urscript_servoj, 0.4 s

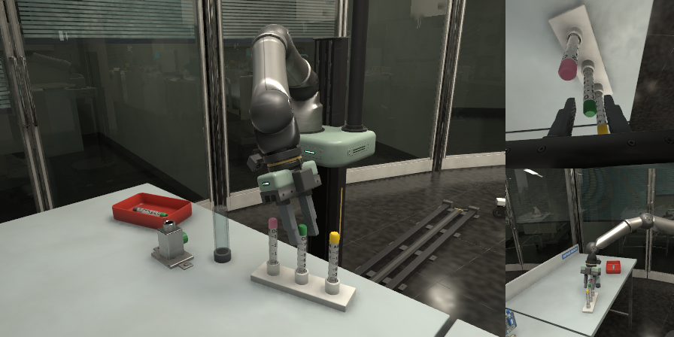R joints -24 65 23 53 -5 52 -54, 616 466 114, 0 34 -94, -100 2 0, 38. Torso joints 585. Camera 1100 844 425, -66 -69 -29, -72 70 -3
servoj([-0.4235, 1.1388, 0.4049, 0.9271, -0.0959, 0.9153, -0.9367])
rq_move(166)
set_torso([0.585])

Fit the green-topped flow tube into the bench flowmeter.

servoj([-0.4224, 1.1560, 0.4031, 0.9317, -0.0981, 0.8928, -0.9424])
